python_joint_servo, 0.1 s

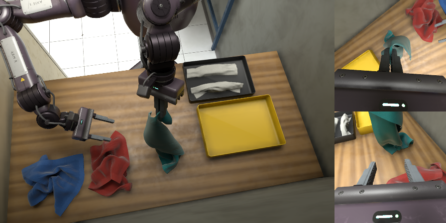R joints 101 92 -114 106 -36 43 48, 467 -294 172, 31 81 -49, 94 -34 3, 60. L joints 141 -4 -108 77 -70 32 131, 517 -108 395, 41 -10 -91, -66 -72 -22, 3. Torso joints 704. Base. Camera 723 -164 1012, -31 11 -94, 25 97 3
right.servo_j([1.754, 1.611, -1.986, 1.851, -0.621, 0.752, 0.836])
right.gripper.move(0.060)
left.servo_j([2.469, -0.075, -1.890, 1.351, -1.214, 0.551, 2.285])
left.gripper.move(0.003)
torso.move(0.704)
base.move(0.000, 0.000, 0.000)

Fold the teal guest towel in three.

right.servo_j([1.753, 1.667, -1.980, 1.938, -0.574, 0.656, 0.925])
left.servo_j([2.459, -0.083, -1.905, 1.321, -1.209, 0.554, 2.265])
left.gripper.move(0.000)
